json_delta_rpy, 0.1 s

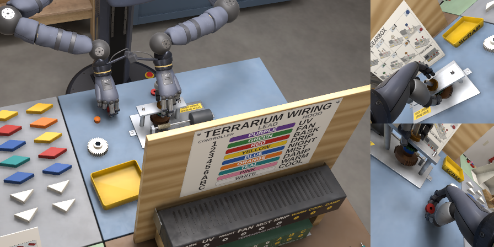R 485 -248 15, 0 0 -100, 100 -8 0, 22, tips 16 28 124, 24 65 125, 7 64 125, -11 43 56, -22 41 51. L 593 -104 95, 2 0 -100, -100 7 -2, 58, tips 15 -10 124, 24 -83 126, 6 -83 125, -10 -41 66, -22 -39 60. Camera 1674 -745 1571, -52 36 -78, 43 89 13

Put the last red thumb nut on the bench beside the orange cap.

{"right": {"grip": 0.07, "thumb": {"thumb_x": -0.3, "thumb_y": -4.0, "thumb_z": 1.0}, "index": {"index_x": 0.9, "index_y": 2.6, "index_z": 0.6}, "middle": {"middle_x": -0.3, "middle_y": 1.5, "middle_z": 0.7}}, "left": {"grip": 0.53, "thumb": {"thumb_x": -0.1, "thumb_y": -2.7, "thumb_z": 0.0}, "index": {"index_x": 0.0, "index_y": 2.6, "index_z": 0.0}, "middle": {"middle_x": 0.0, "middle_y": 2.5, "middle_z": 0.0}}}
